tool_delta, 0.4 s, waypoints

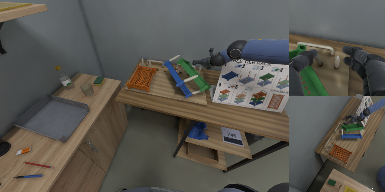R 446 486 809, 12 58 80, 99 0 -15, 63, tips 0 -60 177, 15 22 177, -15 28 177. Base. Camera 629, 0 72 69, 100 1 0

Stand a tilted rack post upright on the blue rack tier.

R500500500500500500483t500519500i500503501m500498501 B500500500
